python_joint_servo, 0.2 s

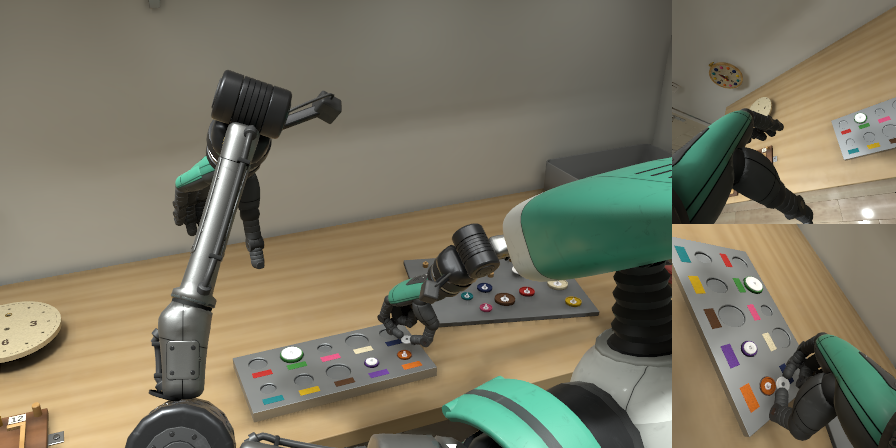R joints 103 41 -85 120 -121 76 -117, 509 -26 880, 0 0 -100, 95 32 0, 5, tips 18 32 106, 18 60 108, 6 43 67, -10 41 60, -22 40 54. L joints 121 59 -49 102 84 -115 38, 467 285 1185, 0 0 -100, -100 0 0, 96, tips 15 12 123, 21 -106 124, 4 -106 125, -13 -107 122, -28 -104 102. Torso joints 148. Base. Camera -242 613 1578, 75 -50 -44, -57 -82 -3
right.servo_j([1.801, 0.715, -1.480, 2.091, -2.120, 1.326, -2.039])
right.gripper.move(0.005)
right.move_thumb(0.018, 0.032, 0.106)
right.move_index(0.018, 0.060, 0.108)
right.move_middle(0.006, 0.043, 0.067)
right.move_ring(-0.010, 0.041, 0.060)
right.move_little(-0.022, 0.040, 0.054)
left.servo_j([2.113, 1.030, -0.854, 1.780, 1.463, -1.999, 0.660])
left.gripper.move(0.096)
left.move_thumb(0.015, 0.012, 0.123)
left.move_index(0.021, -0.106, 0.124)
left.move_middle(0.004, -0.106, 0.125)
left.move_ring(-0.013, -0.107, 0.122)
left.move_little(-0.028, -0.104, 0.102)
torso.move(0.148)
base.move(0.000, 0.000, 0.000)

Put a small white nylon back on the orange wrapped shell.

right.servo_j([1.789, 0.698, -1.491, 2.093, -2.140, 1.319, -2.028])
right.gripper.move(0.002)
right.move_thumb(0.018, 0.033, 0.105)
right.move_index(0.018, 0.056, 0.106)
right.move_little(-0.021, 0.041, 0.054)
